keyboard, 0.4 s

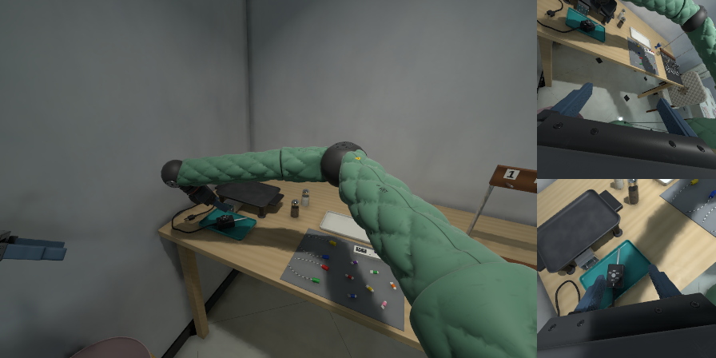R -178 492 746, 52 77 37, 57 0 -82, 72. L -404 334 343, 74 52 43, 66 -44 -61, 110. Camera 1445, 0 46 89, 100 -1 0

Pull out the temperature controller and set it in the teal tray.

R> d1 r2 s2 q1 L> f1 w1
